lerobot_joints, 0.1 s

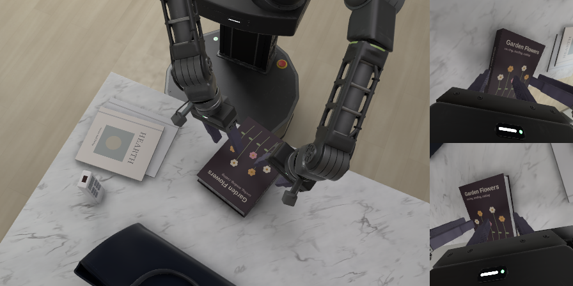R joints -42 56 -13 79 14 41 37, 534 199 83, 9 37 -93, -20 -90 -38, 61. L joints 34 44 23 70 -17 75 -23, 561 326 82, -9 -37 -93, -21 -90 38, 61. Torso joints 574. Camera 951 358 1122, -36 -16 -92, -42 91 0
{"right_j1.pos": -42.1, "right_j2.pos": 55.9, "right_j3.pos": -12.9, "right_j4.pos": 79.1, "right_j5.pos": 13.7, "right_j6.pos": 41.4, "right_j7.pos": 37.0, "right_grip.pos": 56, "left_j1.pos": 34.3, "left_j2.pos": 43.6, "left_j3.pos": 23.5, "left_j4.pos": 69.8, "left_j5.pos": -16.6, "left_j6.pos": 75.0, "left_j7.pos": -23.0, "left_grip.pos": 56, "t1.pos": 574.3}

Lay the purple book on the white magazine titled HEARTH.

{"right_j1.pos": -42.7, "right_j2.pos": 55.8, "right_j3.pos": -13.5, "right_j4.pos": 79.7, "right_j5.pos": 13.9, "right_j6.pos": 40.7, "right_j7.pos": 38.5, "right_grip.pos": 56, "left_j1.pos": 33.6, "left_j2.pos": 44.9, "left_j3.pos": 23.5, "left_j4.pos": 67.9, "left_j5.pos": -17.1, "left_j6.pos": 76.3, "left_j7.pos": -24.1, "left_grip.pos": 56, "t1.pos": 574.3}
